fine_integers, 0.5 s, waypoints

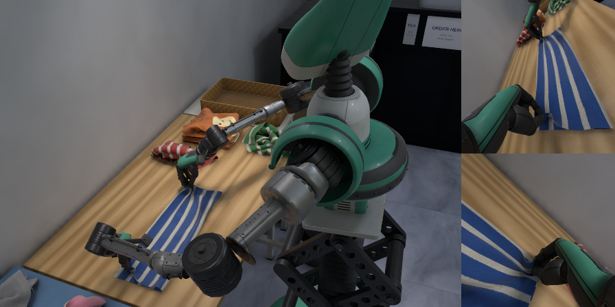R 506 -99 36, 0 -1 -100, 100 5 0, 0, tips 16 44 124, 22 55 126, 5 51 125, -12 47 122, -27 49 109. L 513 293 36, 0 0 -100, -37 93 0, 0, tips 16 -41 123, 17 -56 124, 7 -45 63, -10 -43 56, -22 -42 51. Base. Camera -93 1025 978, 31 -78 -55, -94 -35 -3
50593,-9897,3551,21647,22698,-83,0,1587,4441,12350,2247,5537,12590,496,5105,12471,-1234,4723,12171,-2715,4941,10939,51345,29324,3583,-5872,30823,52,0,1596,-4116,12266,1655,-5563,12409,656,-4505,6299,-1040,-4283,5623,-2179,-4164,5114,0,0,0

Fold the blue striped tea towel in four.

48725,-9936,3318,21648,22693,-84,0,2006,7656,10520,1925,3392,11583,507,4230,12042,-1234,4717,12171,-2704,4940,10940,51878,29448,2557,-5872,30822,48,0,1946,-7018,10733,2238,-2588,10733,648,-4487,6365,-1059,-4305,5583,-2138,-4163,5120,-2,5,2
